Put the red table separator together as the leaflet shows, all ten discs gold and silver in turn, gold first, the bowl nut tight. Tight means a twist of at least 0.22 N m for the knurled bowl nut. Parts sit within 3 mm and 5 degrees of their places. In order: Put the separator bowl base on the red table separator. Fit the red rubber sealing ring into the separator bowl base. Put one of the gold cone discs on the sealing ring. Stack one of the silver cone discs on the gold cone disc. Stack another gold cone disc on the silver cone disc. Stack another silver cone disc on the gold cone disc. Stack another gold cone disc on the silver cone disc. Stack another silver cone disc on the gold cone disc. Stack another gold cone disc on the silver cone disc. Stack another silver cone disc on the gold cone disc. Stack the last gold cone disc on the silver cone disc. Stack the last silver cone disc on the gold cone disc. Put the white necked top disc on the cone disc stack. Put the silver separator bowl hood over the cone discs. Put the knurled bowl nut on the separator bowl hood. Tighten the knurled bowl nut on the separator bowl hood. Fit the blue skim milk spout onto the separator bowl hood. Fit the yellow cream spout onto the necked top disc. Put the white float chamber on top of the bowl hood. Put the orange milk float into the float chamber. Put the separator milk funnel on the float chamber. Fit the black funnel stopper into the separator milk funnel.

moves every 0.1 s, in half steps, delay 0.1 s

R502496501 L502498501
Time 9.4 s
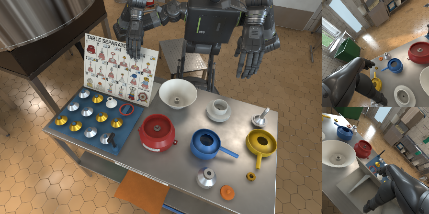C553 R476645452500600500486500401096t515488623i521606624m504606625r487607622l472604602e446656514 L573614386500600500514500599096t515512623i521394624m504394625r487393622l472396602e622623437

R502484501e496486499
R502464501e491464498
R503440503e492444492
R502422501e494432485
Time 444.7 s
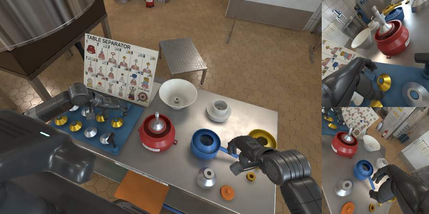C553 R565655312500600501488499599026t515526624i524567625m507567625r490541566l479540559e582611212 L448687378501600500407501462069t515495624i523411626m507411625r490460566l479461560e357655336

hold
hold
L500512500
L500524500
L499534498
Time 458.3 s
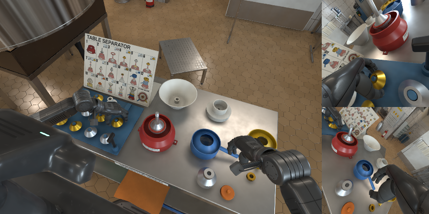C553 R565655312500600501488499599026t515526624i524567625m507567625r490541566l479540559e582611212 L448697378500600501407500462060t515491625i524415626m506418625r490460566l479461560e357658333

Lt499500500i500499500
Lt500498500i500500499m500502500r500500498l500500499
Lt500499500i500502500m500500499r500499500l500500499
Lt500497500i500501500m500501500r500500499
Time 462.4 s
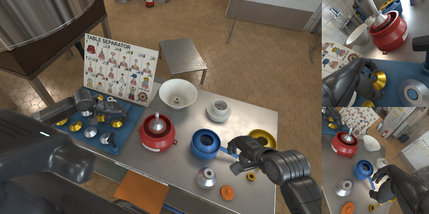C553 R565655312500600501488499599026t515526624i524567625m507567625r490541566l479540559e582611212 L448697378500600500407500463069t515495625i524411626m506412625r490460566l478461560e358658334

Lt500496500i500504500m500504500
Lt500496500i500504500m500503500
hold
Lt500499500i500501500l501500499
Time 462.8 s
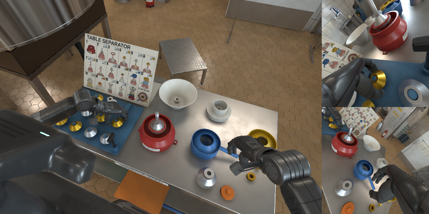C553 R565655312500600501488499599026t515526624i524567625m507567625r490541566l479540559e582611212 L448697378500600500407500463058t515491625i524417626m506418625r490460566l478461560e358658334

Lt500498500i500501500m500502500r500500498l501500498
Lt500499500m500501500r499500500l501500500
Lt500498500i500502500m500501500r500500499l500500499
Lt500499500i500500499m500499500r500500501l500500501
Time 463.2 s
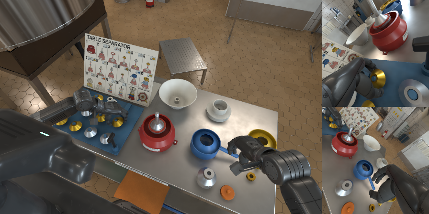C553 R565655312500600501488499599026t515526624i524567625m507567625r490541566l479540559e582611212 L448697378500600500407500463054t515489625i524419626m506420625r490460565l479461559e358658334

Li500499500
Li500499500
hold
hold
Lt500506500i500494500m500494500
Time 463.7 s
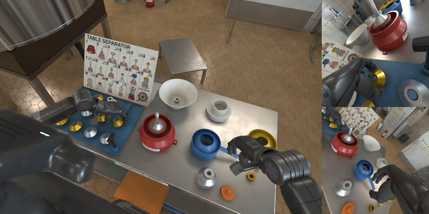C553 R565655312500600501488499599026t515526624i524567625m507567625r490541566l479540559e582611212 L448697378500600500407500463054t515488625i524419625m506419625r490460566l479461560e358658334

Lt500507500i500493500m500492500
Li500494500m500494500
hold
hold
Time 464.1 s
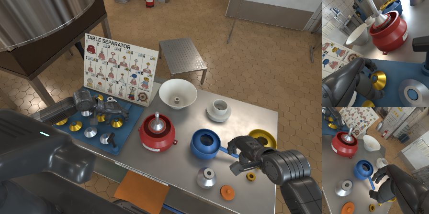C553 R565655312500600501488499599026t515526624i524567625m507567625r490541566l479540559e582611212 L448697378500600500407500463068t515495625i524411625m506412625r490460566l479461560e358658334

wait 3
L497476499
L497456499
L498450501
L500460500
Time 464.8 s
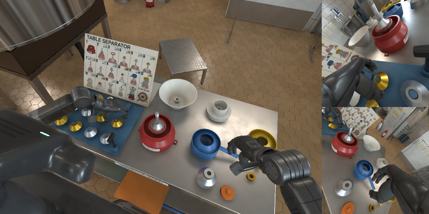C553 R565655312500600501488499599026t515526624i524567625m507567625r490541566l479540559e582611212 L448693378500600500407500463068t515495625i524411625m506411625r490460566l479461560e357657335

L501474502
hold
hold
hold
L497512499
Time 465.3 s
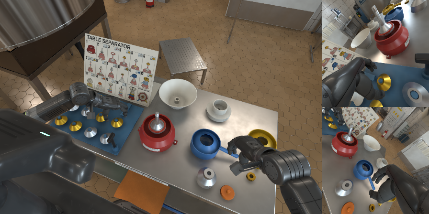C553 R565655312500600501488499599026t515526624i524567625m507567625r490541566l479540559e582611212 L448687378500600500407500463068t515495625i524411625m506411625r490460566l479461560e358655336

L497524499
L497534499
L500536500
L500532500499500498500
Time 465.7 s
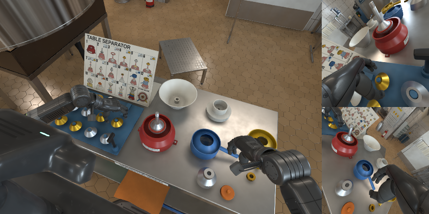C553 R565655312500600501488499599026t515526624i524567625m507567625r490541566l479540559e582611212 L448692378500600500407500463068t515495625i524411625m506411625r490460566l479461560e357656335

L499524498
L497514499
hold
hold
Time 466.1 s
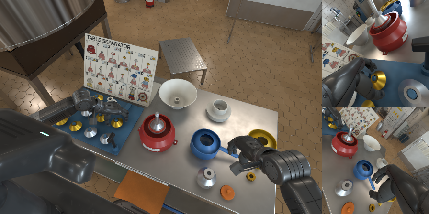C553 R565655312500600501488499599026t515526624i524567625m507567625r490541566l479540559e582611212 L448697377500600499407500463068t515495625i524411625m506411625r490460566l479461560e357658334

hold
Lt500496500i500505500m500505500
L501498502
Lt500496500i500505500m500505500
Lt500496500i500504500m500503500
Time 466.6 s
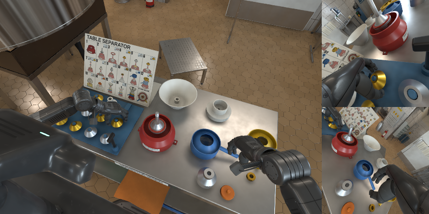C553 R565655312500600501488499599026t515526624i524567625m507567625r490541566l479540559e582611212 L448697378500600499407500463061t515492625i524416625m506416625r490460566l479461560e357658334

hold
Lt500498500m500502500r500500499l500500499
Lt500498500i500501500m500502500r500500498l500500498
Lt499500500m500501500r500499500l501500500
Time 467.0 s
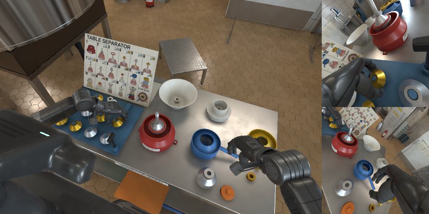C553 R565655312500600501488499599026t515526624i524567625m507567625r490541566l479540559e582611212 L448697378500600499407500463055t515489625i524419625m506418625r490460566l479461560e358658334

Lt500499500i500499500r500500501l500500501
Li500499500m500499500l500500501
hold
hold
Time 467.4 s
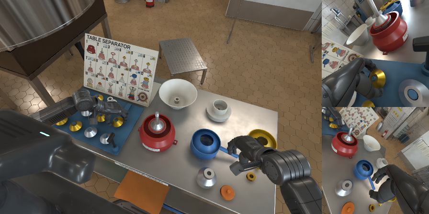C553 R565655312500600501488499599026t515526624i524567625m507567625r490541566l479540559e582611212 L448697378500600500407500463054t515488625i524419625m506419625r490460566l479461559e358658334

Lt500501500i500499500m500499500
Lt500507500i500493500m500493500
Lm500493500
hold
hold
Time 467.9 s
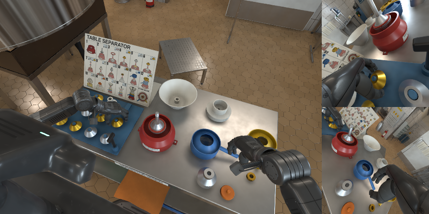C553 R565655312500600501488499599026t515526624i524567625m507567625r490541566l479540559e582611212 L448697378500600500407500463065t515493625i524413625m506413625r490460566l479461559e357658334

hold
hold
L498478501
L497458499
L497450499
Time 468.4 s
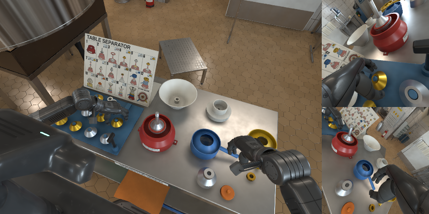C553 R565655312500600501488499599026t515526624i524567625m507567625r490541566l479540559e582611212 L448694378500600500407500463068t515495625i524412625m506412625r490460566l479461559e357658334

L499458498
L498472501
hold
hold
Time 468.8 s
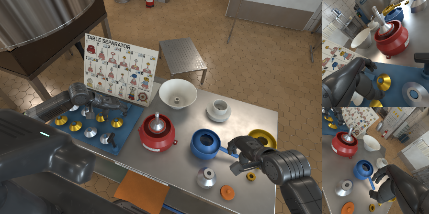C553 R565655312500600501488499599026t515526624i524567625m507567625r490541566l479540559e582611212 L448687378500600500407500463068t515495625i524412625m506412625r490460566l479461559e357655336

L500500500
L500502500
L500512500
L500524500
L500532500
L500536500501498502500
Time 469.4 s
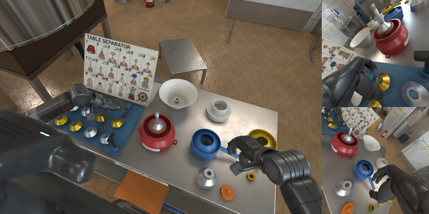C553 R565655312500600501488499599026t515526624i524567625m507567625r490541566l479540559e582611212 L448690377500600499407500463068t515495625i524412625m506412625r490460566l479461559e357656335

L500532500
L500524500
L498514501
hold
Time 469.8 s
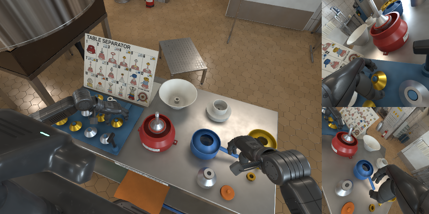C553 R565655312500600501488499599026t515526624i524567625m507567625r490541566l479540559e582611212 L448696378500600500407499462068t515495625i524412625m506412625r490460566l479461559e358658334

hold
L500498500
hold
hold
hold
L500498500
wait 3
L498498501t500496500i500505500m500505500
hold
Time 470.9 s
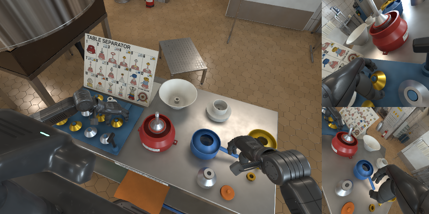C553 R565655312500600501488499599026t515526624i524567625m507567625r490541566l479540559e582611212 L448697378500600500407499462068t515495625i524412625m506412625r490460566l479461559e358658334

Lt500496500i500505500m500505500
Lt500496500i500503500m500503500
hold
Lt500499500m500502500
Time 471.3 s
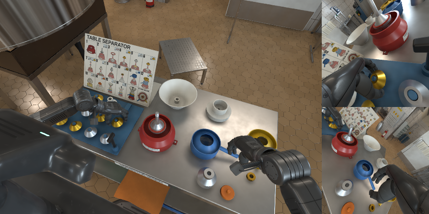C553 R565655312500600501488499599026t515526624i524567625m507567625r490541566l479540559e582611212 L448697378500600500407499462059t515491625i524417625m506417625r490460566l479461559e358658334

Lt500498500i500502500m500502500r500500498l500500499
Lt500499500i500501500m500501500r499500500l501500500
Lt500497500i500502500m500501500r500500499l500500499
Lt500499500i500499500m500499500r500500501l500500501
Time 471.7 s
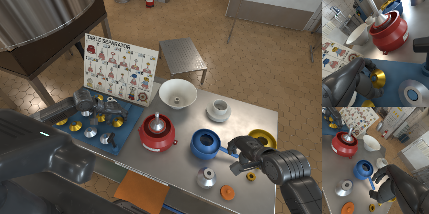C553 R565655312500600501488499599026t515526624i524567625m507567625r490541566l479540559e582611212 L448697378500600500407499462054t515488625i524419625m506419626r490460565l479461559e358658334

Li500499500
hold
hold
Lt500506500i500494500m500495500
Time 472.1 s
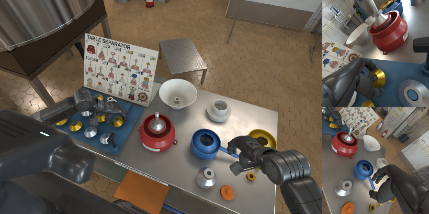C553 R565655312500600501488499599026t515526624i524567625m507567625r490541566l479540559e582611212 L448697378499600500407499462054t515487625i524419625m506419625r490460566l478461560e358658334

Lt500508500i500492500m500493500
Li500494500
hold
hold
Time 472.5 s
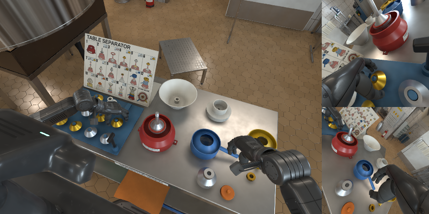C553 R565655312500600501488499599026t515526624i524567625m507567625r490541566l479540559e582611212 L448697378500600500407499462069t515495625i524411625m506412625r490460566l478461560e358658334

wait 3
L498478501
L500456500
L500450500
L500458500
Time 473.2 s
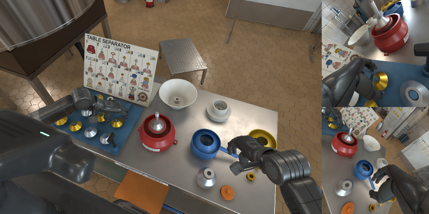C553 R565655312500600501488499599026t515526624i524567625m507567625r490541566l479540559e582611212 L448693378500600500407500462069t515495625i524411625m506412625r490460566l478461560e358657335

L500474500
hold
hold
hold
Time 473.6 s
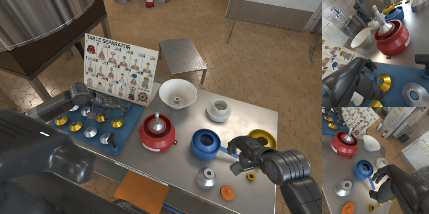C553 R565655312500600501488499599026t515526624i524567625m507567625r490541566l479540559e582611212 L448687378499600500407499462069t515495625i524411625m506412625r490460566l478461560e358655337

L498512501
L498524501
L498534501502502499500
L498536501
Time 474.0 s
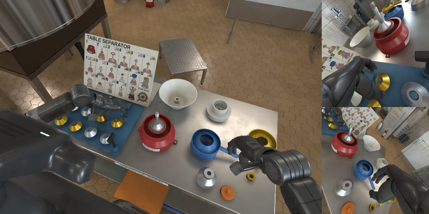C553 R565655312500600501488499599026t515526624i524567625m507567625r490541566l479540559e582611212 L448691378500600500407500462069t515495625i524411625m506412625r490460566l478461560e358656336

L497532499
L497524499499500498500
L498514501
hold
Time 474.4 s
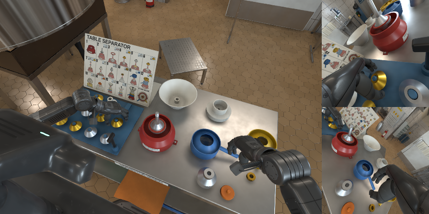C553 R565655312500600501488499599026t515526624i524567625m507567625r490541566l479540559e582611212 L448697378500600500407500463069t515495625i524411625m506412625r490460566l478461560e357658334

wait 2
Lt500496500i500505500m500505500
L499498498
Li500505500m500505500
Lt500496500i500504500m500503500
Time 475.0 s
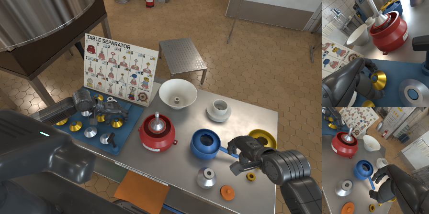C553 R565655312500600501488499599026t515526624i524567625m507567625r490541566l479540559e582611212 L448697378501600500407501463064t515493625i524414625m506414626r490460566l478461560e357658333

hold
Lt500497500i500501500
Li500501500m500502500r500500499l501500499
Li500502500r500500498l501500498
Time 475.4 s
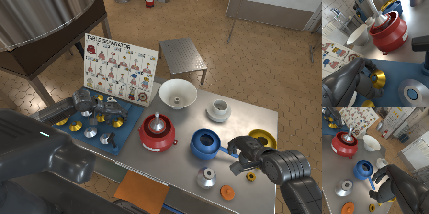C553 R565655312500600501488499599026t515526624i524567625m507567625r490541566l479540559e582611212 L448697378501600500407501463056t515489625i524419625m506418626r490460566l478461560e357658333

Lt500498500r500500497
Li500501500r500499498l500499498
hold
Ll500500499
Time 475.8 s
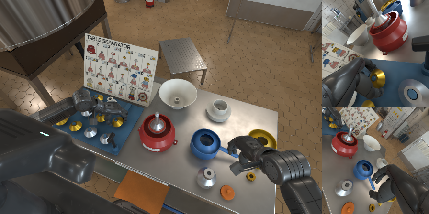C553 R565655312500600501488499599026t515526624i524567625m507567625r490541566l479540559e582611212 L448697378501600500407501463053t515488625i524420626m506420626r490460564l479461558e357658333

hold
Li500499500l500500501
Lm500499500r500500501
Lt500501500
Lt499504500i500496500m500496500r500501501
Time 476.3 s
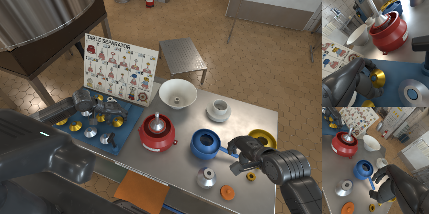C553 R565655312500600501488499599026t515526624i524567625m507567625r490541566l479540559e582611212 L448697378501600500407501463052t516487625i524420626m506420626r490459563l478460557e357658333

Lt499507500i500493500m500493500r500500502l500500501
Lt500507500i500493500m500493500r500500502
hold
Ll501501501
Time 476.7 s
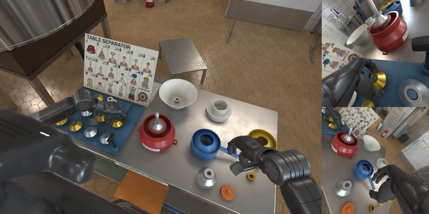C553 R565655312500600501488499599026t515526624i524567625m507567625r490541566l479540559e582611212 L448697378501600500407501463065t515494625i524413626m506413626r490459566l478460559e357658333

hold
hold
L500478500
L498456501
L499450503
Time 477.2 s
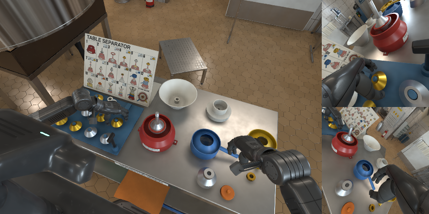C553 R565655312500600501488499599026t515526624i524567625m507567625r490541566l479540559e582611212 L448696377501600500407500463069t515496625i524412626m506411626r490459566l479461560e357658334

L498458501
L498474501
hold
L500498500
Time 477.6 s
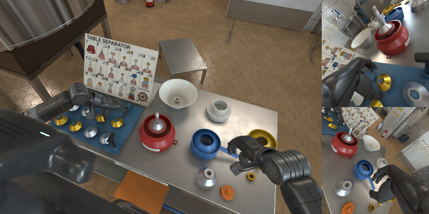C553 R565655312500600501488499599026t515526624i524567625m507567625r490541566l479540559e582611212 L448687378501600500407501463069t515496625i524412626m506411626r490459566l479461560e357655336

hold
L500502500
L500512500
L499524498
L497532499
L498536501
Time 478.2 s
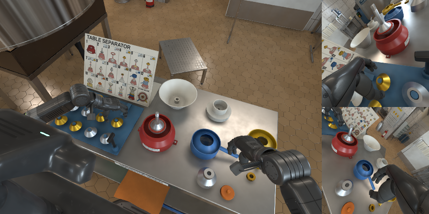C553 R565655312500600501488499599026t515526624i524567625m507567625r490541566l479540559e582611212 L448690378501600500407501463069t515496625i524412626m506411626r490459566l479461560e357656335

L500532500501500502500
L499526498
L500514500
hold
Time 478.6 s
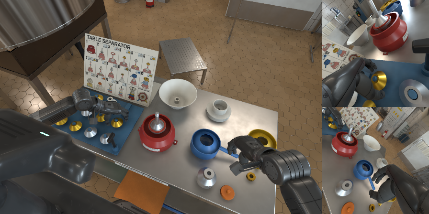C553 R565655312500600501488499599026t515526624i524567625m507567625r490541566l479540559e582611212 L448697378500600500407500463069t515496625i524412626m506411626r490459566l479461560e357658334

hold
hold
Lt500497500i500504500m500505500
L498498501
Lt500496500i500504500m500505500
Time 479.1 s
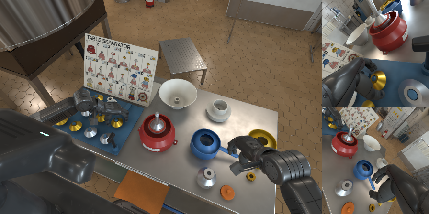C553 R565655312500600501488499599026t515526624i524567625m507567625r490541566l479540559e582611212 L448697378500600500407500463065t515494625i524414626m506414626r490459566l479461560e358658334

L498498501t500497500i500504500m500503500
Lt500497500
Lt500497500
Lt500497500
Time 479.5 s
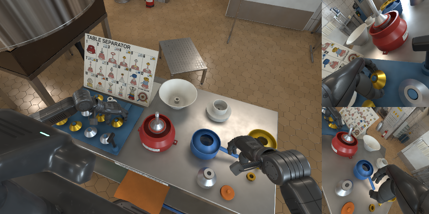C553 R565655312500600501488499599026t515526624i524567625m507567625r490541566l479540559e582611212 L448697378500600500407500463058t515491625i524418626m506418626r490459566l479461560e358658334

Lt500498500i500502500m500502500r500500499l500500499
Lr500500498l500500498
Lt500499500r500500497
Lt500498500l500499498
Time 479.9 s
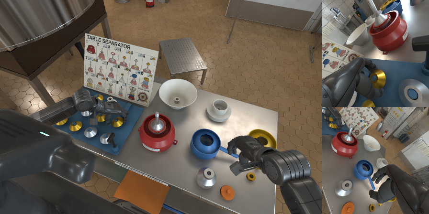C553 R565655312500600501488499599026t515526624i524567625m507567625r490541566l479540559e582611212 L448697378500600500407500463054t515489625i524420626m506420626r490460565l479461558e357658334

hold
hold
hold
Lt499500500i500499500m500499500
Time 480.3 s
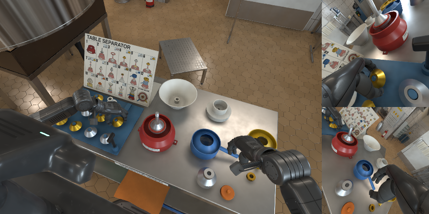C553 R565655312500600501488499599026t515526624i524567625m507567625r490541566l479540559e582611212 L448697378500600500407500463053t515487625i524420626m506420626r490460563l479460557e358658334

Lt500503500i500496500m500496500r500500501l500500501
Lt500507500i500493500m500493500r500500502l500501502
Lt500507500i500493500m500493500l500501503
Lr500500502l500500502
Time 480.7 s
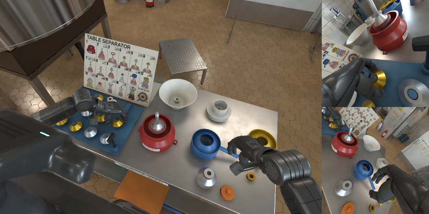C553 R565655312500600501488499599026t515526624i524567625m507567625r490541566l479540559e582611212 L448697378500600500407500463063t515492625i524415626m506414626r490460565l478461558e358658334

hold
Ll501500500
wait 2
L500478500
L500456500
